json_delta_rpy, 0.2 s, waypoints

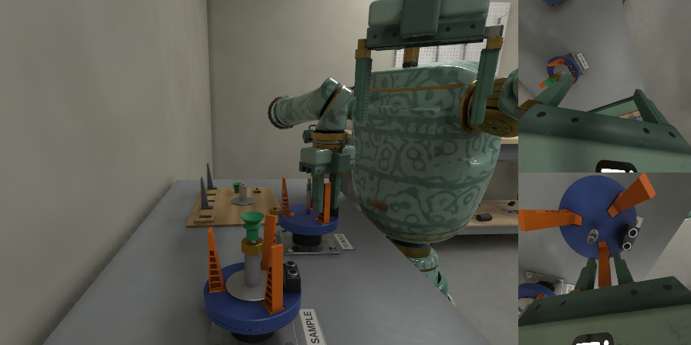R 451 116 111, 0 0 -100, -100 -9 0, 32. L 525 354 313, 0 0 -100, -48 88 0, 110. Base. Camera 854 599 330, -44 -86 -24, -89 46 0

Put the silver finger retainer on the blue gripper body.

{"right": {"position": {"x": 0.0, "y": 1.0, "z": 8.5}}, "left": {"position": {"x": 0.1, "y": -0.1, "z": 0.0}}, "base": {"forward": 0.0, "left": 0.1, "turn_left": 0.0}}
